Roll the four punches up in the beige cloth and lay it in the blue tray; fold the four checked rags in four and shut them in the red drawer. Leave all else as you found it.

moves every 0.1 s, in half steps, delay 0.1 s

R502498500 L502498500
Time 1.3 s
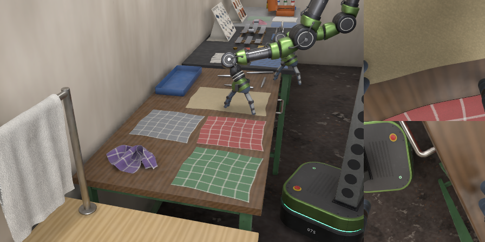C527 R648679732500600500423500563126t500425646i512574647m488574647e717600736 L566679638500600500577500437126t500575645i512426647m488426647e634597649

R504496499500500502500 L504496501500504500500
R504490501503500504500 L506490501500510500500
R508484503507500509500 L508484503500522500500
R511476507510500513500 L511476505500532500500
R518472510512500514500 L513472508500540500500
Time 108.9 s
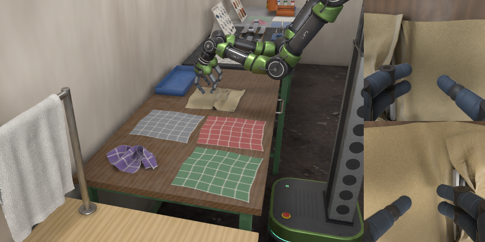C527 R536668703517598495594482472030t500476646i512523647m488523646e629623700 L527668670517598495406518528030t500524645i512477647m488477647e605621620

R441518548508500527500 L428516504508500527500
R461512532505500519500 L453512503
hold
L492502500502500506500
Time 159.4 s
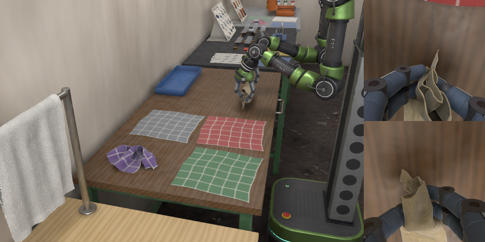C527 R589668699515599495595484472002t500489646i512508648m488510647e679634700 L573668645515599495405516528000t500510644i512494646m488493647e646634591

R449468517489500462500 L448466515489500462500
R456474514489500462500 L456474513489500462500
R464484512489500462500 L463484510489500462500t500473484
R471490508487500462500 L471492508487500462500
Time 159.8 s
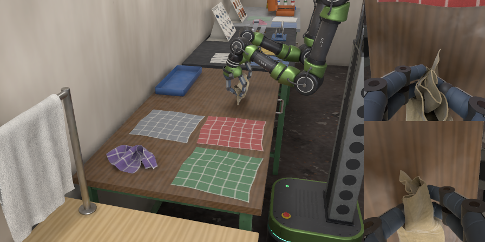C527 R581663701535593489589464473002t500490645i512508648m488510647e659633700 L565663648535593490411536526000t500510644i512494646m488493647e630633603

R475498507487500462500 L475498507489500462500
R477502507487500462500 L477500507489500462500
R481504505489500462500 L480504504489500462500
R483506505489500462500 L482506503489500462500
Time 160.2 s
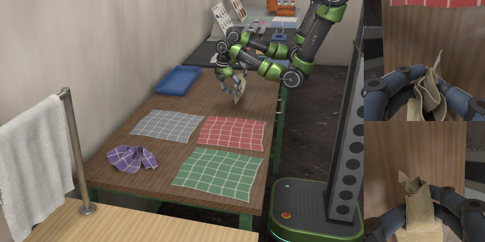C527 R576663702555582483578442477002t500490645i512509648m488510647e642628702 L561663649555582484421557523000t500509644i512494646m488493647e614628611

R487506506490500463500 L486508502489500462500
R489508505488500464500 L488508503489500462500
R495510504488500464500 L494510502489500462500
R500514500487500462500 L500514500488500464500
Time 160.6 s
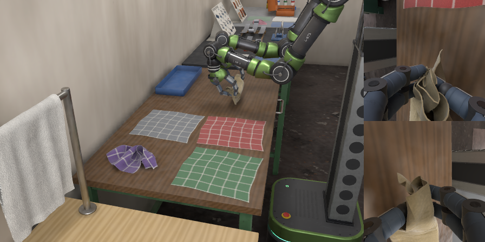C527 R575664703569570479567428480002t500490645i512509648m488510647e634625703 L559664649569570479433572520000t500509643i512494646m488493647e607624614

R508522498489500462500 L508522498490500463500
R513530496489500462500i500472484 L513530494490500463500
R521534494490500463500 L521534492489498462500
R525536493488500464500 L524536491489500462500
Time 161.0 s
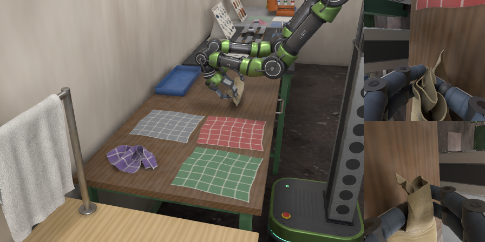C527 R575667703581553476551415485002t500491645i512509648m488510647e625620704 L559667649581553475449585515000t500509643i512494646m488493647e599619618

R527534492489500468500 L526534490490500465500
R527532492492500471500 L526532490492500471500
R529530492493500477500 L529528492493500477500
R529526492495500481500 L529526492495500483500
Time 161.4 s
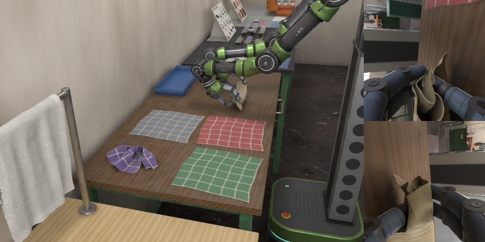C527 R579673702590535473534406490001t500491644i512510648m488510647e619616705 L563673648590535473466594510000t500509643i512494646m488493647e593614621

R527522492496500485500 L528522490496500487500
R523516493497500488500 L523516492497500488500
R518510497 L517510493
hold
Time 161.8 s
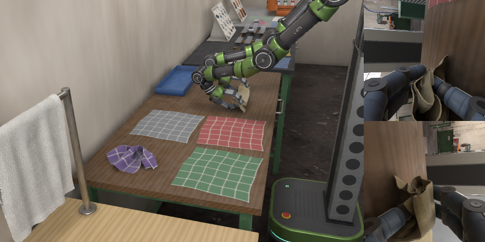C527 R582676700593526472525403492001t500491644i512510648m488510647e616614706 L566676647592527472474596508000t500508643i512494646m488492647e590612623

hold
R510506499499500496500
hold
hold
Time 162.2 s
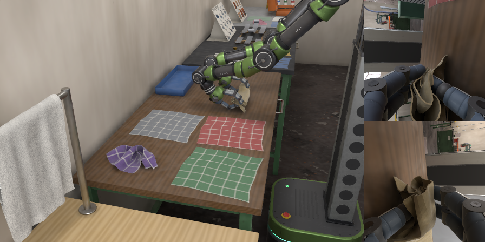C527 R582676700592527472526404492001t500492644i512510648m488510647e616614706 L566676647592528472473596508000t500508643i512493646m488492647e590612623

hold
hold
R512504499499500498500 L515506494498500494500
R516504498500500500500 L519506493499500498500
